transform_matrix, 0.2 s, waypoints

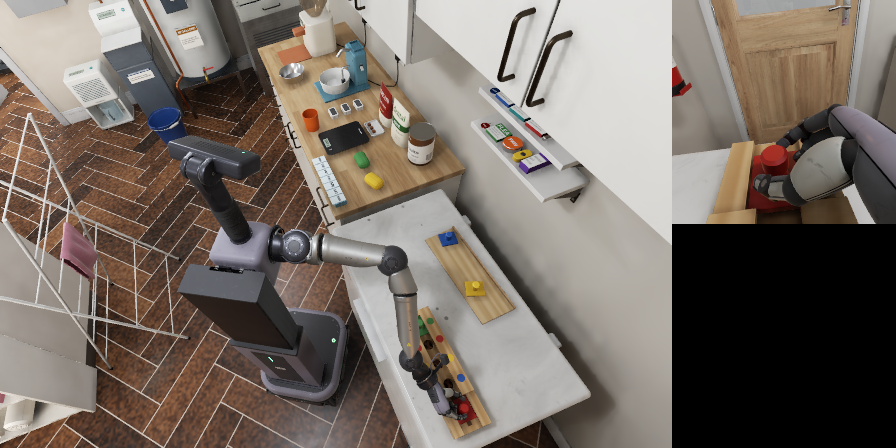R -250 -679 66, 5 -82 -57, -100 -8 3, 19, tips 12 18 105, 13 61 105, 6 37 62, -8 33 55. Base. Camera -449 -487 1267, 54 20 -82, 18 -98 -12
matrix: 0.069 -0.997 0.045 -0.250 -0.568 -0.077 -0.819 -0.679 0.820 0.031 -0.572 0.066; gripper: 0.019; thumb: 0.012 0.018 0.105; index: 0.013 0.061 0.105; middle: 0.006 0.037 0.062; ring: -0.008 0.033 0.055
base: 0.000 0.000 0.000

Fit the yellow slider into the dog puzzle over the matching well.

matrix: 0.194 -0.956 0.219 -0.211 -0.570 -0.292 -0.768 -0.655 0.798 0.024 -0.602 0.065; thumb: 0.013 0.017 0.105
